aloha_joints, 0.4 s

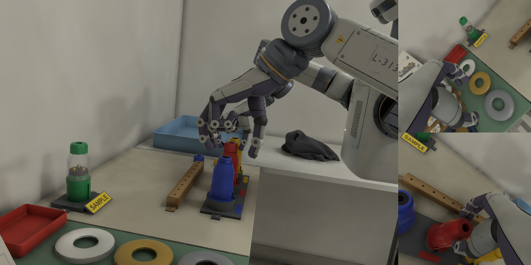R joints 110 23 -104 126 67 -86 111, 449 -24 933, 0 0 -100, 99 -11 0, 44, tips 14 17 124, 24 77 126, 6 77 125, -10 43 56, -22 42 51. L joints 113 95 -86 124 94 -77 16, 416 386 1033, 0 0 -100, -97 26 0, 59, tips 15 -10 124, 24 -84 126, 6 -84 126, -10 -40 66, -21 -39 60. Torso joints 601. Camera 374 938 1171, 17 -96 -21, -98 -20 9
[1.975, 1.659, -1.509, 2.166, 1.638, -1.351, 0.275, 0.62, 0.015, -0.010, 0.124, 0.024, -0.084, 0.126, 0.006, -0.084, 0.126, -0.010, -0.040, 0.066, -0.021, -0.039, 0.060, 1.924, 0.395, -1.813, 2.192, 1.166, -1.508, 1.943, 0.46, 0.014, 0.017, 0.124, 0.024, 0.077, 0.126, 0.006, 0.077, 0.125, -0.010, 0.043, 0.056, -0.022, 0.042, 0.051, 0.601]

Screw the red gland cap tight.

[1.975, 1.660, -1.509, 2.164, 1.639, -1.351, 0.272, 0.62, 0.015, -0.010, 0.124, 0.024, -0.084, 0.126, 0.006, -0.084, 0.126, -0.010, -0.040, 0.066, -0.021, -0.039, 0.060, 1.923, 0.655, -1.860, 2.208, 1.207, -0.930, 1.000, 0.47, 0.015, 0.016, 0.124, 0.024, 0.076, 0.125, 0.006, 0.076, 0.125, -0.010, 0.041, 0.061, -0.022, 0.039, 0.056, 0.601]
